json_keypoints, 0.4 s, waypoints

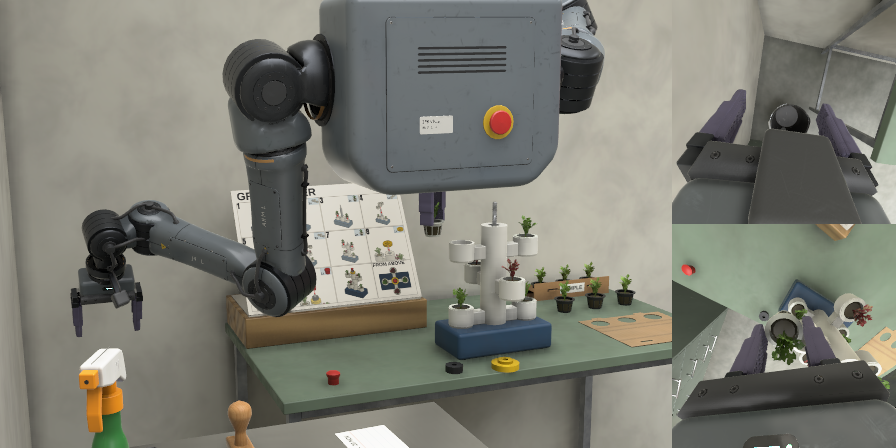R 483 -223 298, 0 0 -100, 65 -76 0, 46. L 448 460 151, 43 0 -90, 0 -100 0, 94. Base. Camera -1178 552 624, 93 -31 -18, -32 -95 -2
{"right": {"points": [482.7, -222.6, 418.1, 460.9, -197.6, 298.1, 504.3, -247.7, 298.1]}, "left": {"points": [395.7, 459.5, 258.9, 447.8, 402.7, 150.7, 447.6, 516.7, 150.8]}, "base": [0.0, 0.0, 0.000]}

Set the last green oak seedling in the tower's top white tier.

{"right": {"points": [482.8, -222.5, 418.2, 461.1, -197.6, 298.2, 504.4, -247.5, 298.2]}, "left": {"points": [395.8, 459.6, 259.0, 447.9, 402.8, 150.8, 447.7, 516.8, 151.0]}, "base": [-12.1, 7.0, 0.000]}
